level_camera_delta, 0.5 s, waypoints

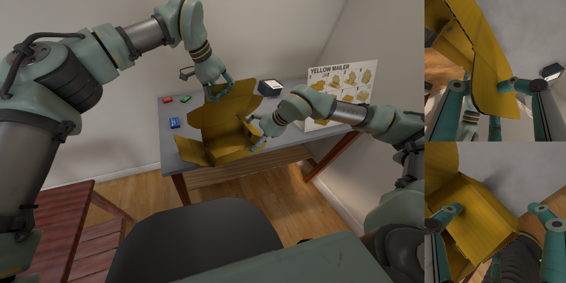R 195 420 430, -17 90 40, 51 43 -74, 127, tips 0 -71 146, 61 35 147, -62 39 146. L 34 260 469, 40 90 17, -38 0 92, 1, tips 0 12 131, 6 -4 129, -5 -4 129. Base. Camera 504, 0 73 68, 100 0 0

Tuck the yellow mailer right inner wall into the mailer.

R498501500498501498497t500500501i500500500m501492501 L501504499499500500502t500485488i483510484m517511484 B500500500
